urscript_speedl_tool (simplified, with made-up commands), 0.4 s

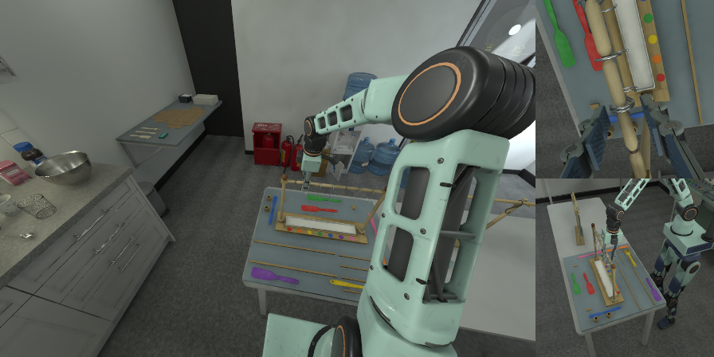R 159 521 547, 3 99 15, -16 16 -97, 40. Base. Camera 1597, 0 67 74, 100 0 0

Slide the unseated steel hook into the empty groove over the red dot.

speedl(in_tool([0.002, 0.001, 0.005, 0.00, 0.00, 0.00]), a=5)
rq_move(181)
set_base([0.000, 0.000, 0.000])
